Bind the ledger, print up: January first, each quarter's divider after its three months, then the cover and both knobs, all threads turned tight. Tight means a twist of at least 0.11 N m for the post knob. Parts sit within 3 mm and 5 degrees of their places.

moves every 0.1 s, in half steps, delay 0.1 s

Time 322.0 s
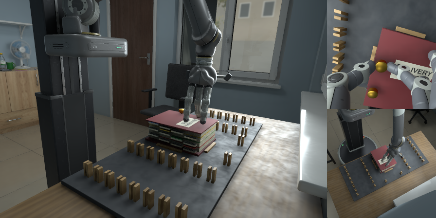C515 R538554448500600501445501416020t500477676i530598675m500520678r470594677e497404487

R500500500498612501500
R500500500500608500500
R500500500500588500500
R500500500500566500500
R500500500500536500500
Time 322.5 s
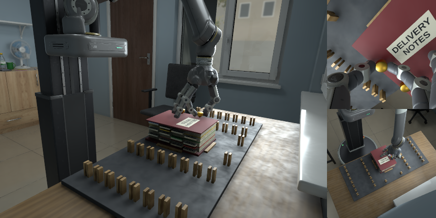C515 R538554448500600500400500496020t500477676i530598675m500520678r470594677e499410500

hold
hold
Rt500505498m500492497
R500498500498496501500t500502499m500497499
R499498498498490501500t500499500m500501500
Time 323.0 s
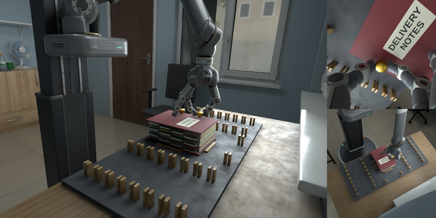C515 R538554448500600500400500506020t500477676i530598675m500521678r470594677e499411501

R499500498500484500500t500498500m500502500
R499500498500462500500t500497500m500502500
R500500500500436500500
R500500500500412500500
R500500500500396500500i500513492m500501500r500515492
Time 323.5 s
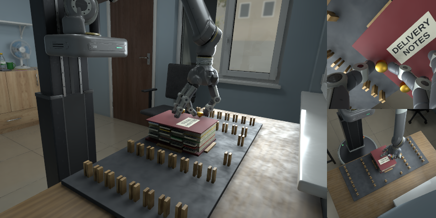C515 R538554448500600500406500467026t500474676i530598675m500523678r470594677e498407494

R499498498500392500500i500516490m500501500r500522487
R500498500501390502500i500516490r500522486
R500500500501390502500i500515489r500515489
R500500500502390499500i500511491r500510492
R499500498502390499500i500508493r500507495
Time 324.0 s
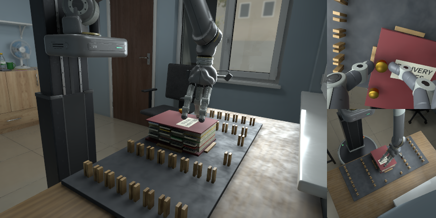C515 R538554448500600500482499402027t500474676i530618663m500524678r470619662e495401479

R500498500500390500500
R500500500501392502500
R500500500501392502500r500500499
R500500500500392500500r500502498
R500498500500392500500r500504497
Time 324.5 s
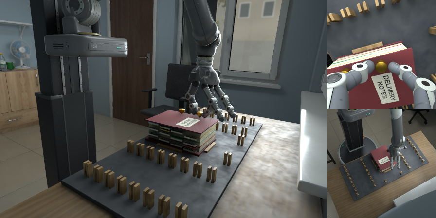C515 R538554448500600500578500437027t500474676i530624657m500524678r470621660e493399466

R500500500500392500500r500503497
R500500500500390500500r500503497
R498500501501392502500r500501499
R500500500501392502500
R500500500500390500500
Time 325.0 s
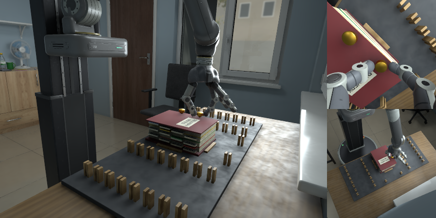C515 R538554448500600500593500537027t500474676i530624657m500524678r470625657e490399454

R499500498500390500500
R497500500500392500500e491504464
R500500500500392500500
R500500500500392500500
R500500500500394500500
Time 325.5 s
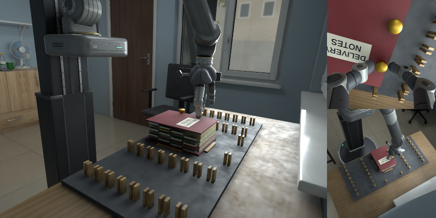C515 R538554448500600500523500597027t500474676i530624657m500524678r470625657e488400446

R500500500501412502500
R500500500501434502500
R500500500500464500500
hold
hold
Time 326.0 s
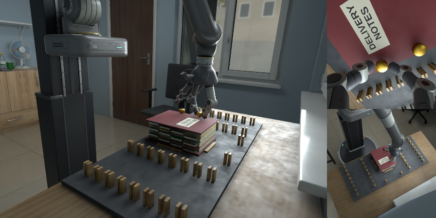C515 R538554448500600500452500588027t500474676i530624657m500524678r470625657e485402438

hold
R500500500500502500500t500504500m500496500
R500500500500504500500t500505500m500495500
R500500500500504500500m500495500
R500500500500504500500t500501500m500499500
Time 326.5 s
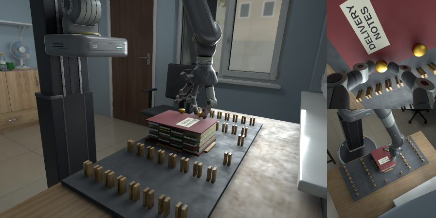C515 R538554448500600500454500589022t500476676i530624657m500522678r470625657e485402438

R500500500500506500500t500502499i500499501m500495498r500498501
R500500500500512500500t500505498i500493505m500490496r500493506
R500500500500534500500t500508497i500493506m500488495r500493506
R500500500500558500500i500492506m500489496r500492506
R500500500500584500500i500492506m500489496r500492506
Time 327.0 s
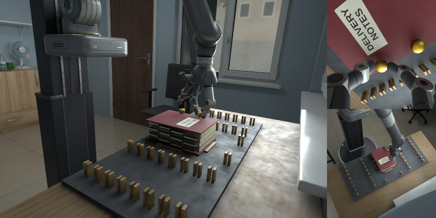C515 R538554448500600500473500596020t500477676i530618662m500520677r470619662e486401440

R500498500500602500500i500492506r500492506
R500498500500610500500i500492505r500492505
R500500500500610500500i500492505r500492505e513492547
R500500500500612500500i500492505r500492505
R500498500500612500500i500492505r500492505
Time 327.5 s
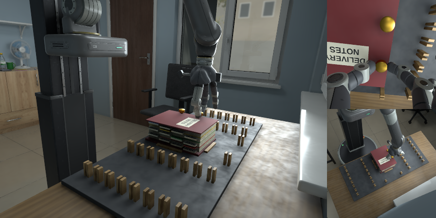C515 R538554448500600500557500582020t500477675i530608669m500520677r470608669e489400449

R500500500500610500500i500492504r500492504
R500500500500610500500
R500498500500610500500i500495502r500495502
R500500500500610500500
R500500500498610501500i500497501r500497501
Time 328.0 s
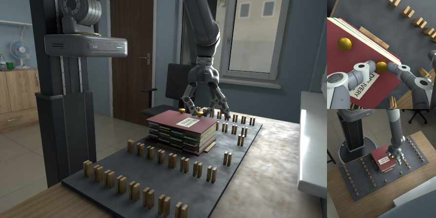C515 R538554448500600501597500478020t500477676i530597675m500520677r470597675e492399463

R500500500498610501500
R500500500500610500500
R500500500499610498500
R500500500499610498500
R500500500500610500500
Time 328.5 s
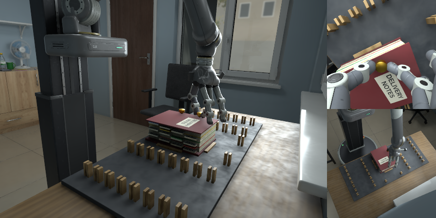C515 R538554448500600500537500407020t500477676i530594676m500520677r470594676e494400473

R500500500500610500500
R500500500500610500500
R500500500500610500500
R500500500500610500500
R500500500498610501500
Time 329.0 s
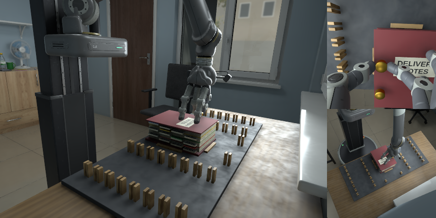C515 R538554448500600501428500430020t500477675i530594676m500520677r470594676e498405490

R500500500498606501500
R500500500500588500500
R500500500500566500500
R500500500500536500500
hold
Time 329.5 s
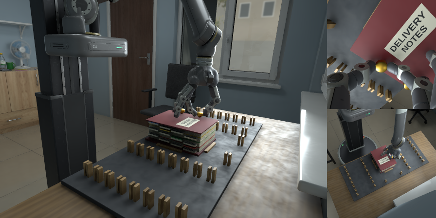C515 R538554448500600500400500502020t500477675i530594676m500520677r470594676e499411500

hold
Rt500505498m500492497
R500498500500496500500t500502499m500497499
R500498500500490500500t500499500m500501500
R498500501500484500500t500498500m500502500
